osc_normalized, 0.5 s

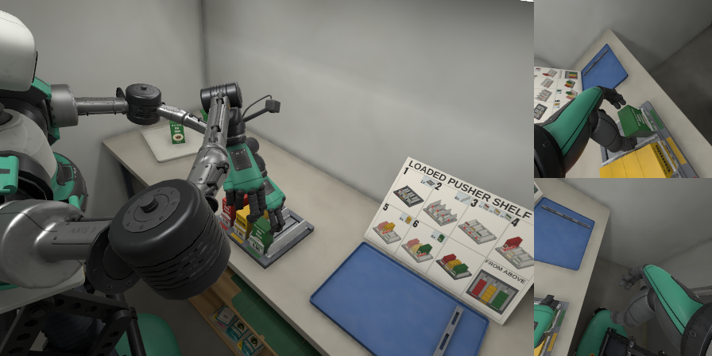R 404 -220 333, 5 16 -99, -5 -99 -16, 51, tips 15 14 124, 24 80 126, 6 80 125, -10 40 66, -22 39 60. L 522 -112 129, 3 7 -100, -24 97 6, 66, tips 15 -6 124, 23 -88 125, 7 -87 125, -10 -41 60, -22 -40 54. Base. Camera 167 -651 772, 44 67 -60, 86 -51 6

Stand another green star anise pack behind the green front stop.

[0.000, 0.000, 0.000, 0.000, 0.000, 0.000, -0.06, 0.000, 0.000, 0.000, 0.000, 0.000, 0.000, 0.000, 0.000, 0.000, 0.000, 0.000, 0.000, 0.000, 0.000, 0.000, 0.001, -0.004, 0.118, 0.000, 0.000, 0.000, -0.25, 0.004, -0.008, 0.002, 0.000, 0.018, 0.000, 0.000, 0.011, 0.000, 0.000, -0.003, 0.009, 0.001, -0.003, 0.009, 0.000, 0.000, 0.000]
